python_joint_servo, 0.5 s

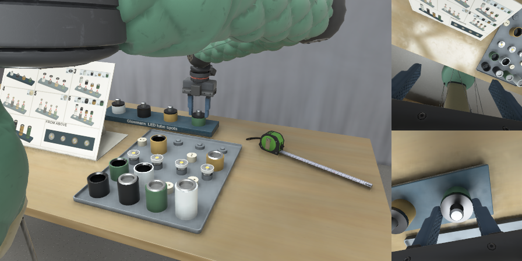R joints 84 34 -106 74 90 -69 50, 929 -238 68, 0 1 -100, -16 -99 -1, 49. L joints 108 50 -89 122 -73 96 -107, 618 173 483, 0 0 -100, 0 -100 0, 110. Torso joints 816. Camera -150 -400 511, 89 14 -43, 16 -99 1
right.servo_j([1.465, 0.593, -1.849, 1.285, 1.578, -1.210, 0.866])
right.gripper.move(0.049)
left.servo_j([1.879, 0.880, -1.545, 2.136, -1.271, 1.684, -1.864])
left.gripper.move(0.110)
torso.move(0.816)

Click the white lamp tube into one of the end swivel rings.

right.servo_j([1.474, 0.600, -1.847, 1.300, 1.577, -1.223, 0.874])
right.gripper.move(0.062)
